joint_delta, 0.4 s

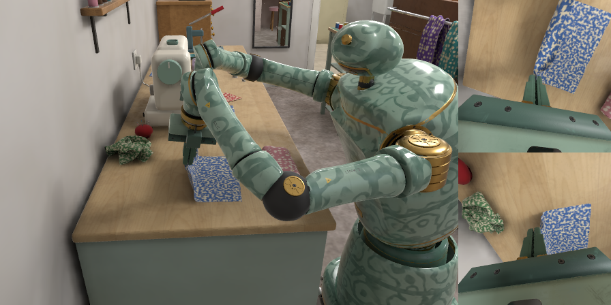R joints 124 30 -76 90 132 -128 19, 654 -147 248, 21 -1 -98, -97 7 -21, 2. L joints 110 21 -55 83 126 -130 -162, 668 78 249, 18 -27 -95, -98 -8 -17, 2. Torso joints 65. Base. Camera 622 902 686, -6 -89 -46, -100 7 0

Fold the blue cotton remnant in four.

R501545489643460530573498 L485553486649487523579498 B500500500
